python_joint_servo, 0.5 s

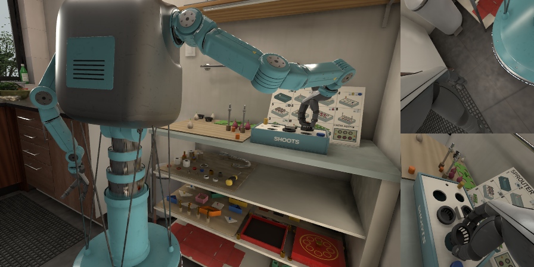R joints -10 57 50 63 85 -88 -75, 297 -671 873, 2 -1 -100, 89 46 1, 47, tips 15 16 125, 24 78 125, 6 78 125. L joints -17 27 -38 59 -10 -26 49, 28 340 444, -54 17 -83, -84 -1 54, 96, tips 15 12 123, 21 -106 124, 4 -106 125. Torso joints 292. Base. Camera -650 -522 1007, 92 31 -23, 32 -95 4
right.servo_j([-0.171, 0.998, 0.873, 1.101, 1.490, -1.530, -1.307])
right.gripper.move(0.047)
right.move_thumb(0.015, 0.016, 0.125)
right.move_index(0.024, 0.078, 0.125)
right.move_middle(0.006, 0.078, 0.125)
left.servo_j([-0.294, 0.480, -0.655, 1.026, -0.177, -0.447, 0.860])
left.gripper.move(0.096)
left.move_thumb(0.015, 0.012, 0.123)
left.move_index(0.021, -0.106, 0.124)
left.move_middle(0.004, -0.106, 0.125)
torso.move(0.292)
base.move(0.000, 0.000, 0.000)

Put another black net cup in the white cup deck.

right.servo_j([-0.160, 0.995, 0.862, 1.082, 1.481, -1.517, -1.316])
right.gripper.move(0.032)
right.move_thumb(0.017, 0.027, 0.124)
right.move_index(0.023, 0.073, 0.125)
right.move_middle(0.007, 0.072, 0.123)
